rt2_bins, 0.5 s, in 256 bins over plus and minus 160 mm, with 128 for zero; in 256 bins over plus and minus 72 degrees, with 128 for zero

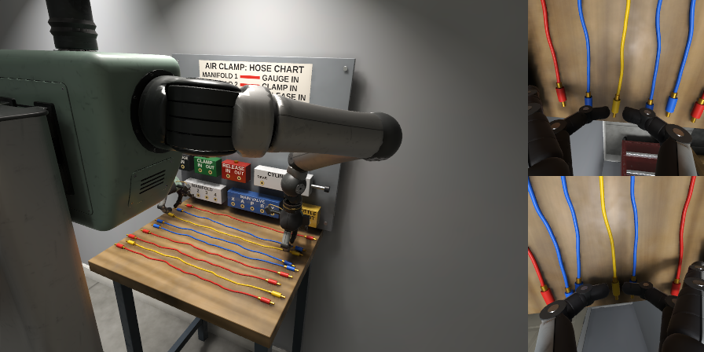R 492 -259 32, 8 1 -100, 100 0 8, 16, tips 0 -18 129, 23 101 131, 0 16 131, -23 101 131. L 504 245 38, 8 1 -100, -100 5 -8, 16, tips 0 18 129, 23 -102 129, 0 -16 130, -23 -102 129. Base. Camera -295 -495 604, 85 37 -37, 41 -91 3

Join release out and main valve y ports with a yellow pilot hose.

0 130 126 108 128 118 127 222 128 128 128 128 128 128 128 128 128 128 128 128 130 124 106 127 118 121 223 128 128 128 128 128 128 128 128 128 128 128 128 128 128 128
